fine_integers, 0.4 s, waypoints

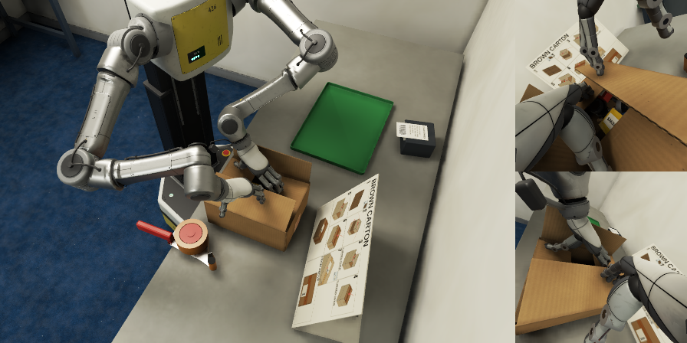R 552 -272 964, 0 1 -100, 28 96 1, 104, tips 9 -10 133, 25 114 134, 6 113 135, -12 113 131. L 495 -151 895, -2 0 -100, -100 -6 2, 104, tips 6 39 114, 25 -142 112, 7 -142 113, -12 -143 109. Base. Camera 1049 -688 1992, -42 42 -80, 72 70 -1
55181,-27200,96440,-4480,-31076,-181,10370,873,-1023,13297,2548,11426,13398,641,11308,13544,-1159,11349,13122,49511,-15148,89521,22838,-21426,-179,10370,570,3949,11439,2526,-14189,11189,681,-14189,11288,-1168,-14296,10851,0,0,0

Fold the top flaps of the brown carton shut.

54651,-26829,95354,-5583,-31007,-670,10370,919,-1066,13303,2625,11910,13197,674,11346,13546,-1178,11357,13177,49397,-15121,89159,22893,-21425,-200,10370,569,3844,11451,2526,-13889,11539,665,-13842,11626,-1168,-13946,11201,-1,41,-3
